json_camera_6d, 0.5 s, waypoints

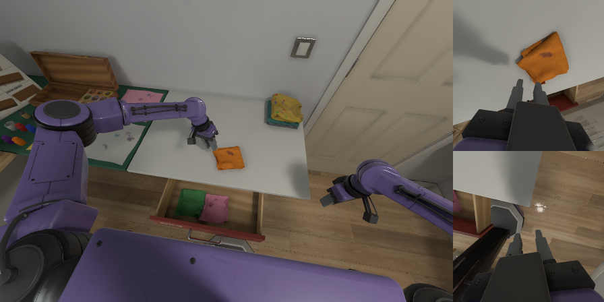R 372 182 610, -10 56 82, 97 -14 21, 30. L -67 -22 751, 22 61 76, 83 29 -47, 24. Base. Head 9 57. Camera 1518, 0 -54 -84
{"right": {"position": [0.372, 0.182, 0.610], "rotation": [-0.231, -0.818, 0.527, 0.968, -0.137, 0.211], "gripper": 0.030}, "left": {"position": [-0.067, -0.022, 0.751], "rotation": [0.510, -0.736, 0.445, 0.832, 0.291, -0.471], "gripper": 0.024}, "base": [0.000, 0.000, 0.000], "head": [0.150, 1.000]}

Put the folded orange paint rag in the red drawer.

{"right": {"position": [0.372, 0.182, 0.610], "rotation": [-0.231, -0.818, 0.527, 0.968, -0.137, 0.211], "gripper": 0.030}, "left": {"position": [-0.054, -0.036, 0.756], "rotation": [0.660, -0.632, 0.405, 0.743, 0.473, -0.473], "gripper": 0.024}, "base": [0.000, 0.000, 0.000], "head": [0.149, 0.999]}
